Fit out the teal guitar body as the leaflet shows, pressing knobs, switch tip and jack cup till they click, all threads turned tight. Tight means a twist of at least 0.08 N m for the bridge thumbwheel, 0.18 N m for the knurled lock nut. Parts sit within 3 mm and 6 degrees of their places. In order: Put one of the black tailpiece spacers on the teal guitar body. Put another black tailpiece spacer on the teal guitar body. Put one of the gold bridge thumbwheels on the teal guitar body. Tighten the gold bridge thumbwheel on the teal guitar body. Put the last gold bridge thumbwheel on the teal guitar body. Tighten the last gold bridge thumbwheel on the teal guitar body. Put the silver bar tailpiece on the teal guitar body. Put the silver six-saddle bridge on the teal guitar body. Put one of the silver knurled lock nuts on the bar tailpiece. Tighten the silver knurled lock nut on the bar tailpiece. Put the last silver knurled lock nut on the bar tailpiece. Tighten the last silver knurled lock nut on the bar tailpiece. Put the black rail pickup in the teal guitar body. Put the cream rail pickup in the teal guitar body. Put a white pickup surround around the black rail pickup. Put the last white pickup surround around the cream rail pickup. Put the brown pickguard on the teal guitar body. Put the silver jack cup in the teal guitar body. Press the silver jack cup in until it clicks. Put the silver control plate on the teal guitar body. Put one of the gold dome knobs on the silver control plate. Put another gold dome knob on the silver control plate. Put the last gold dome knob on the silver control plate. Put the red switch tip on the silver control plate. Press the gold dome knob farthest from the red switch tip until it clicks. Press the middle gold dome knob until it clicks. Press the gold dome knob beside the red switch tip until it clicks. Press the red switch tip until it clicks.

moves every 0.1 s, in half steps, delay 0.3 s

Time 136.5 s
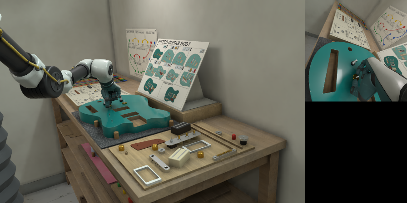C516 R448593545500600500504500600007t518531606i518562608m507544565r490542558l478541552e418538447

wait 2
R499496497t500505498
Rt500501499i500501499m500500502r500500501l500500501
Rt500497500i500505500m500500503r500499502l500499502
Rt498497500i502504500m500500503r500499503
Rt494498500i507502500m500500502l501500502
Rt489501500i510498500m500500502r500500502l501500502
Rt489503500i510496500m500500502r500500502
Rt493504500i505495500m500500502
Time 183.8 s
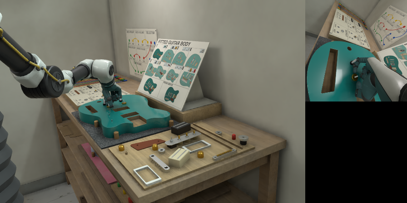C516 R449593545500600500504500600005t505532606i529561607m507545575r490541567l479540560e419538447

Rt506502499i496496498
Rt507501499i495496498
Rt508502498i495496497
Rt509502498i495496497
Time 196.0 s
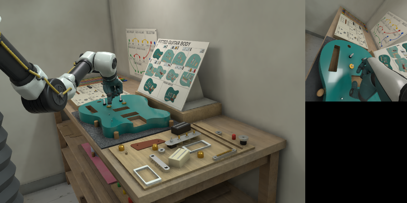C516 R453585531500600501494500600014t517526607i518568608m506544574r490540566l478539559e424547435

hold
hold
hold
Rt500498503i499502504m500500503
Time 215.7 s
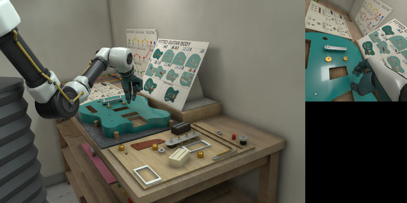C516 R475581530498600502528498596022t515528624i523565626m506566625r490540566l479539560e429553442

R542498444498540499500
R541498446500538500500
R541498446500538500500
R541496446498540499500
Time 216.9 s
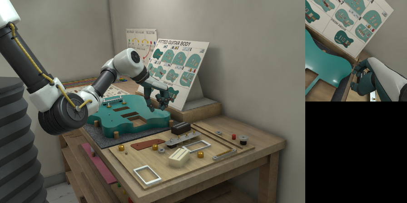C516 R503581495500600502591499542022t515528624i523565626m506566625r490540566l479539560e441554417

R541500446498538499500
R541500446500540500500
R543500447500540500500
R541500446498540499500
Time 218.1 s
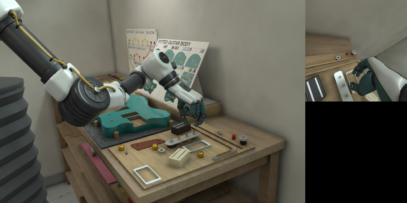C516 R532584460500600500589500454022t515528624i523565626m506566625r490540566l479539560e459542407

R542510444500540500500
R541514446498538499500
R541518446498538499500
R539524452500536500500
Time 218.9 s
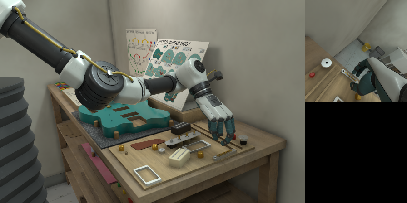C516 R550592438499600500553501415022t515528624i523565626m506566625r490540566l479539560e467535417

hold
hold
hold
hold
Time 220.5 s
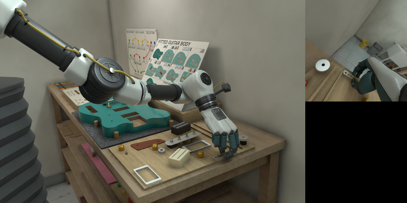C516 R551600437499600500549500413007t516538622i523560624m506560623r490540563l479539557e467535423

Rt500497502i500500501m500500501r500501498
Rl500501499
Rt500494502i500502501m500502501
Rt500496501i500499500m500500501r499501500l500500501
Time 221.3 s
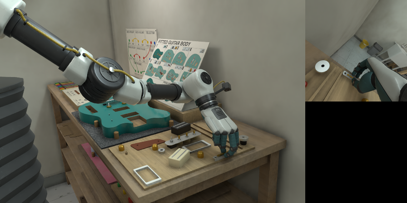C516 R551599437500600500549500413005t516540622i523560625m506561625r490541559l479541554e467535423

Rt500495501
Rt500498500
Rt501500500
R496488500
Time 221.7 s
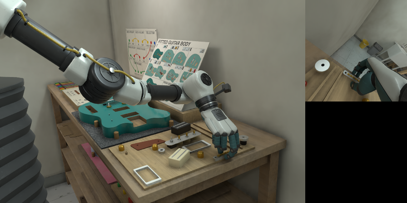C516 R551600437499600500549501413020t514529624i524564625m506563625r490540566l479539559e467535424

R496476498
R498470499t500501500
R498470499
R496478500t500501500
R496486498t500501500
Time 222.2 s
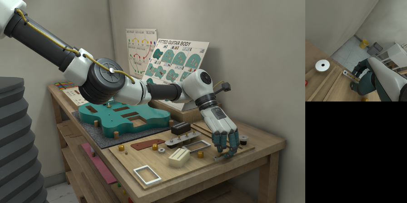C516 R551598437499600500549500413020t515528624i524564625m506563625r490540566l479539559e467535421

hold
hold
hold
hold
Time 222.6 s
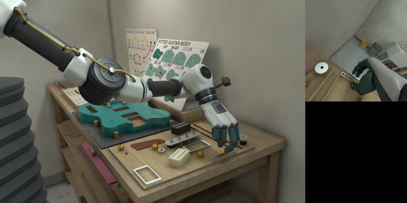C516 R551595437499600500549500413019t515529624i524564625m506563625r490540566l479539559e467535420

hold
hold
hold
hold
R496496498
R497496497
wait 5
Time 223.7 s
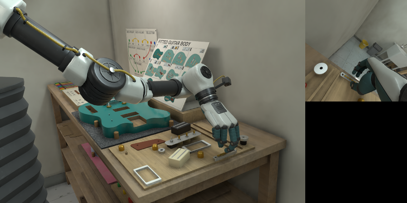C516 R551595437499600500549500413019t515530624i524564625m506563625r490540566l479539559e467535419

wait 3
R497508501501500498500
R497520501
R496522500
R496518500
hold
hold
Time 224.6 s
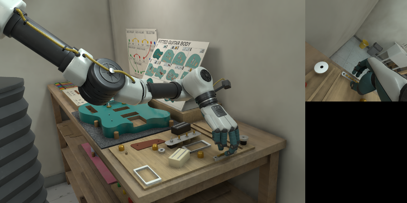C516 R551598437500600500549500413019t515530624i524564625m506563625r490540566l479539559e467535421

R498496499
hold
hold
hold
hold
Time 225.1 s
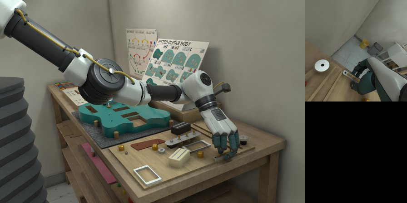C516 R551600437500600500549500413019t515530624i524564625m506563625r490540566l479539559e466535423

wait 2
Rt500505500i500496500m500495500
hold
Rt500505500i500495500m500495500
Rt500501500i500495500m500499500
Ri499495500
Rt500505499i499499500m500497499
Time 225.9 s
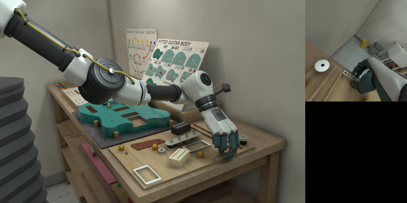C516 R551600437500600501549500413012t515533625i524561625m506560625r490540566l479539559e466535423

Rt501514496i499496498m500494498r500500498l500501498
R496496500t502521493i498493497m500491496r500500497l501500497
R496486500t502522492i498491496m499491496l501501497
R496468500i498490496m499490495r500500497l501501498
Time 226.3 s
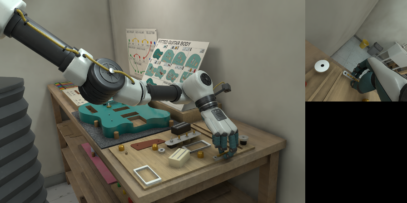C516 R551600437500600501549500413010t515533625i524559626m506559625r490540566l478539559e466535423

R490450509498492499500r500500497l501500498
R476440524500478500500l500500498
R463444539500468500500r500500497l500500498
R456458546500462500500
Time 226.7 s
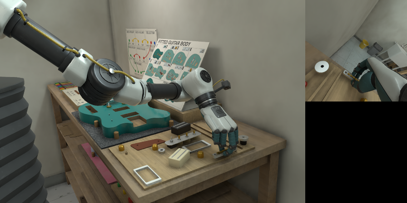C516 R551596437500600500549500413009t515535624i523559625m506559625r490540562l479540556e467535421

R454470550500460500500r500501497l500501498
R456478551500460500500
R458482551500460500500
R458484551500460500500r499501498l500501498
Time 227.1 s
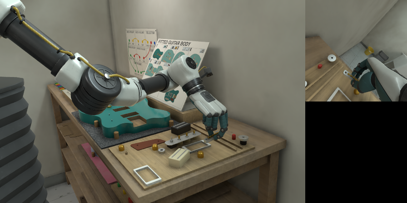C516 R543587445501600500568500427008t515535624i523559625m506558625r491540559l479540554e465537410

R456486551502462501500
R457486549502462501500
R457488549500460500500r500502499
R456490551500460500500
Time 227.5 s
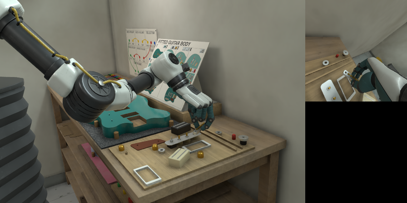C516 R535584456501600500586499449008t515535624i523559625m506558625r490541557l478541551e462540405

R456490551500460500500
R458490551500460500500
R458492551500460500500
R456492551500462500500
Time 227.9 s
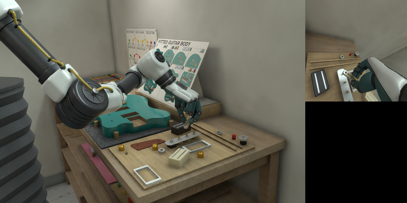C516 R525582467501600500598500479008t515535624i523559625m506558625r490543555l478542551e456544404

R457492549500462500500
R456492551502460501500
R456492551502460501500
R459494549500460500500
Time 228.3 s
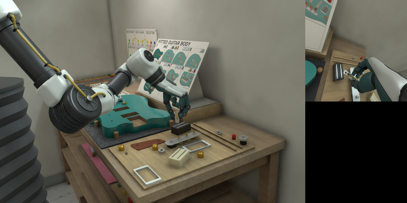C516 R517581476500600500600500504008t515535624i523559625m506558625r490543555l478542551e453547406

R456494551500460500500
R456494551500462500500
R456494551502462501500
R456496551502460501500
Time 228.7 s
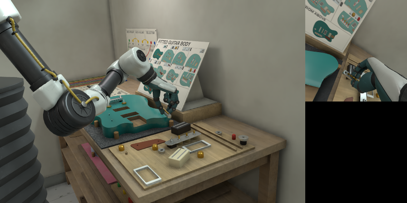C516 R508580487500600500594500533008t515535624i523559625m506558625r490543555l478542551e448550409

R459494549500460500500
R458494551500460500500t501520493
R456496551500462500500
R456496551500460500500
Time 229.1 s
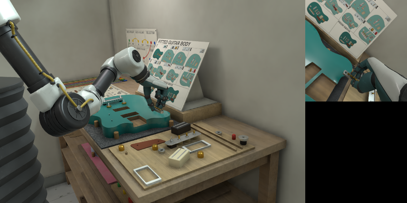C516 R498580498500600500579500561008t515535624i523559625m506558625r490543555l478542551e442554416

R457496549500460500500
R457496549500460500500
R457498549502462501500
R457496549502462501500
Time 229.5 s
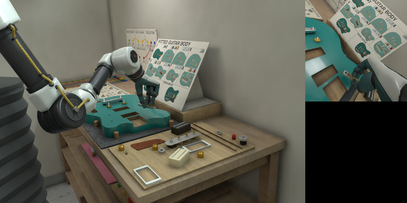C516 R490579509500600500559500581009t515535624i523559625m506558625r490543555l478542551e438555423

R457496549500460500500
R457496549500460500500
R456498551500460500500
R457498549500462500500
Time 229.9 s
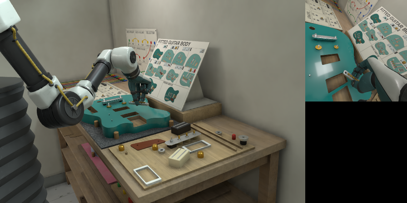C516 R482579518500600500537500593009t515535624i523559625m506558625r490543555l478542551e435555429

R457496549500462500500
R457498549500462500500
R457498549502460501500
R458498547500460500500
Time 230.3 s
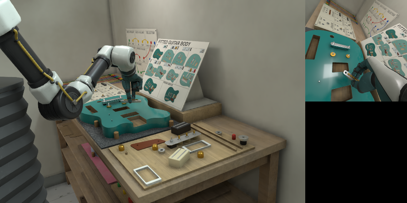C516 R472580530500600499505501600009t515535624i523559625m506558625r490543555l478542551e432553442

R457498549500462500500
R457500549500462500500
R456502546500462500500
R460506541502466501500
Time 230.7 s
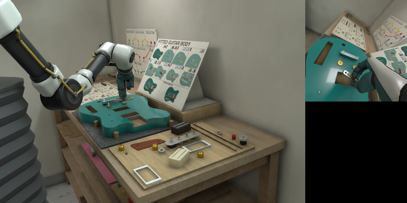C516 R463580540500600499477501597009t515535624i523559625m506558625r490543555l478542551e430548453

R471504531502474501500
R485500513
hold
hold
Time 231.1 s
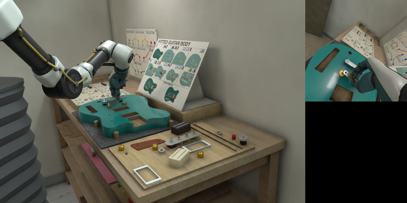C516 R456582548499600499456500590009t515535624i523559625m506558625r490543555l478542551e428543460

hold
hold
hold
hold
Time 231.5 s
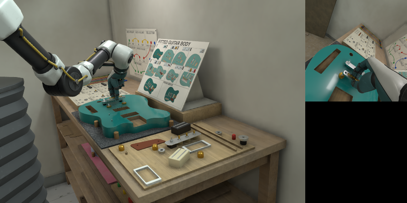C516 R455582549499600500453500588009t515535624i523559625m506558625r490543555l478542551e428542462

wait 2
R496498498501500498500
R496500498502498496500
R496502500
R498504499
R498506499i499491497
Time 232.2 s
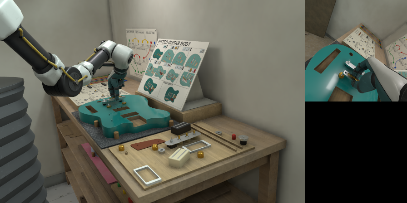C516 R455582549500600500453500588009t515535624i523559625m506558625r490543555l478542551e428542462

R498508499
R496508498
R496508498
R496508498
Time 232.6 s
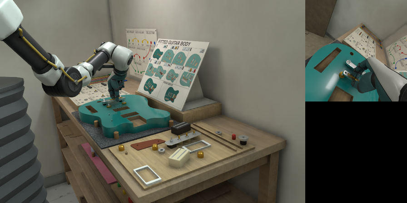C516 R455584549501600500452500588009t515535624i524559625m506559625r490543555l478542551e428542462

R498508499
R498508499
R498506499
R496504498
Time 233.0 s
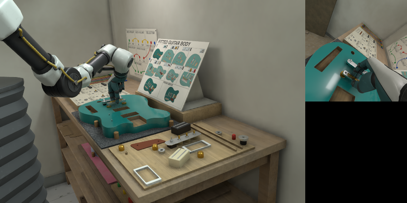C516 R455586549501600500452500588009t515535624i524559625m506559625r490543555l478542551e428542462

hold
hold
Rt500510497i499496499m500495498
Rt501500500i500499500m500499500
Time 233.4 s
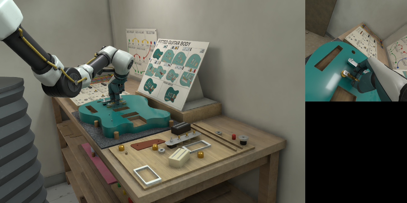C516 R455588549501600501452500588008t515535624i524559625m506558625r490543555l478542551e428543462

Rt500498500i500502500m500502500
Rt500496500i500504500m500504500
Ri500504500m500504500
Ri500503500
R498496499t500498500r500498504l500498504
Rt500499500l500499503
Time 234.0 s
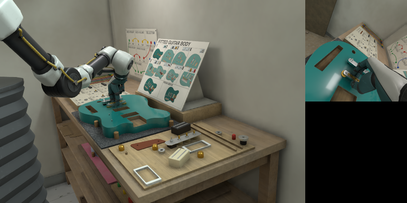C516 R455589549501600500452500588016t515531625i524562625m506562625r490543555l478542551e428543462

R498486499r500498507l501498506
R498468499r500500504l500499503
R505456489503508499500r500500502l500500502
R516454468500520500500r500500502l500500502
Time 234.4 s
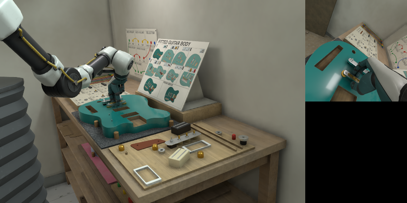C516 R455588549501600500452500588019t515530625i524564625m506563625r490541559l478540554e428543462

R524464450500530500500
R529476445500536500500r500500502
R529490443500538500500r500500502l501500502
R531494444500538500500
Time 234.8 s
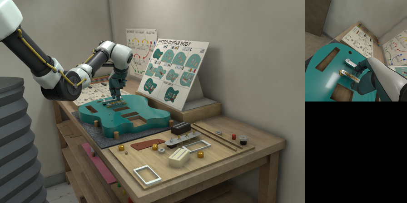C516 R459580544501600501464500593019t515529625i524564625m506563625r490541564l478539558e428546456

R528500447500536500500
R527504449500536500500r500499501
R520504461498528499500
R509500480
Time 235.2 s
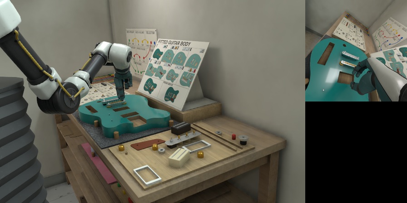C516 R466579532501600501490499600019t515529625i524564625m506563625r490541565l479539560e429552444

R500498496500502500500
hold
hold
hold
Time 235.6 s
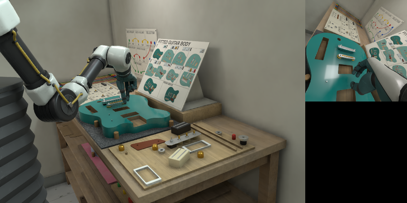C516 R469580527501600500503500600019t515529625i524564625m506563625r490540566l479539560e429554439

Rt500496501i499506502m500497497
Rt500483502i497520503m499486485
Rt500469501i494533501m499480467
Rt501465498i495534497m500486461
Rt501474496i494522495m501496469
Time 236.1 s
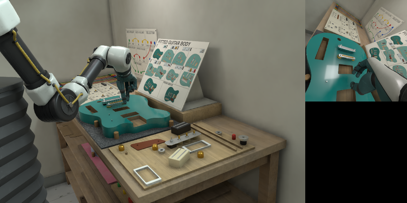C516 R469580527501600501503499600022t514527625i524567627m506561623r490540566l479539560e429554439

Rm501500483
Rm500499492
Rm500499496
hold
